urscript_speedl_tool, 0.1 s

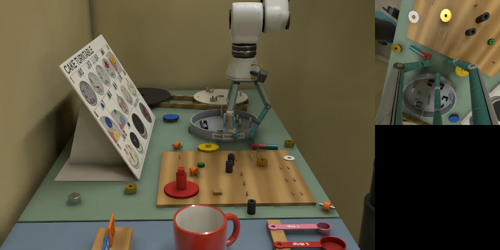R 135 417 1055, 0 100 0, -100 0 8, 35, tips 0 -24 199, 21 12 200, -21 12 199. Base. Camera 459, 0 35 94, 100 1 0

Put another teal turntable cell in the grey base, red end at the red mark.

speedl(in_tool([0.006, -0.057, -0.019, 0.00, -0.01, -0.86]), a=5)
rq_move(229)
set_thumb([0.000, 0.077, -0.025])
set_index([-0.098, -0.056, -0.040])
set_middle([0.101, -0.061, -0.040])
set_base([0.000, 0.000, 0.00])
